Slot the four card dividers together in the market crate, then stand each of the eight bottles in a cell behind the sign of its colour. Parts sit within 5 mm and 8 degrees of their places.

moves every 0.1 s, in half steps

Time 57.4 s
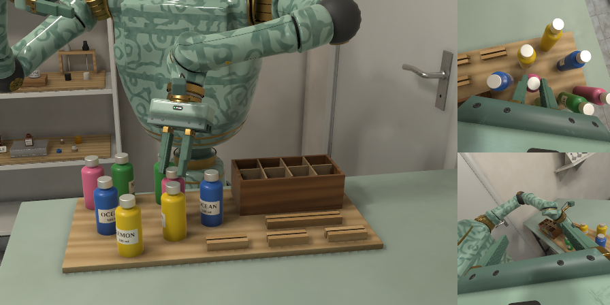C522 R429533539595517474471519406110e360583592 L475601481486587453404500529024e550539525

L499498502
L499494502
L499476502500500500495
L502454501
L508424502
L514404503500498500500
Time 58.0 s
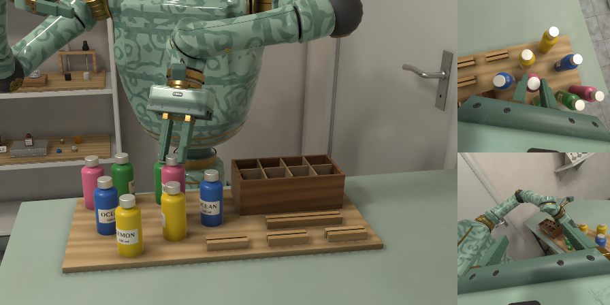C522 R429533539595517474471519406110e360583592 L475593481486587453404500529024e551534526

L526394507500494500500
L542400511500492500500
L567420516500488500500
L590442519500482500500
L604468522501480498500
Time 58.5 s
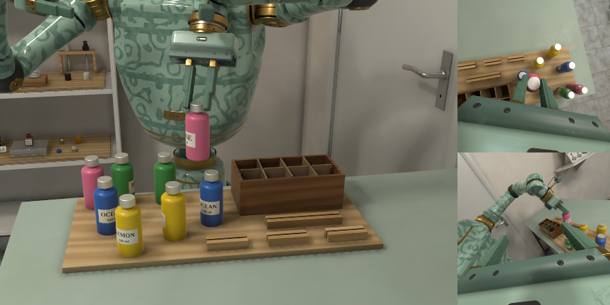C522 R429533539595517474471519406110e360583592 L488570484489587451402499520024e562523532

L610488523501480498500
L614498525500478500500
L614500525500478500500e579512561
L615502526501478498500e574514565
L614504525501478498500
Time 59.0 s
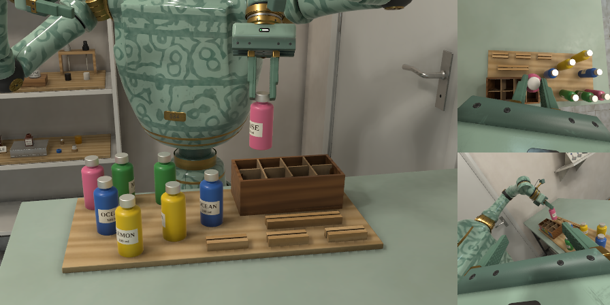C522 R429533539595517474471519406110e360583592 L517569491498587451400499502024e583526547

L614508525500478500500
L611516526500478500500
L599526524501480498500
L581534519501484498500
L551534512500490500500
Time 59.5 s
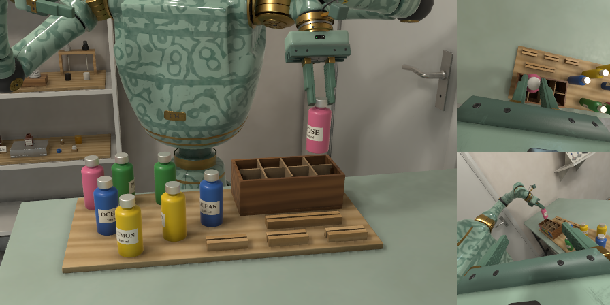C522 R429533539595517474471519406110e360583592 L543574497507587451401499485024e597536565

L524528506500494500500
L508516502
L504506502
hold
hold
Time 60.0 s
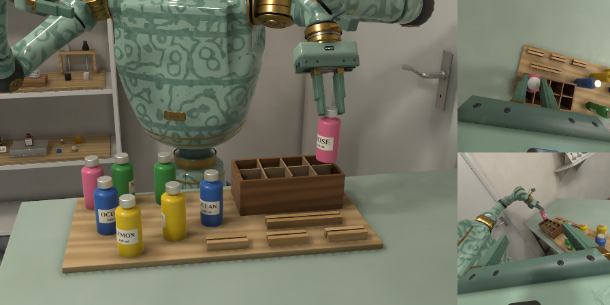C522 R429533539595517474471519406110e360583592 L547578498508587452402499482024e599538567

hold
hold
L499516502
L501530503
L501536503
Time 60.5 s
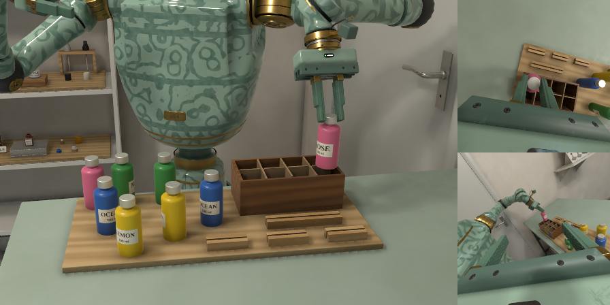C522 R429533539595517474471519406110e360583592 L547582498508587452402499482024e599538568

L500534500
L499544502
L499556502
L501556503
L502550501
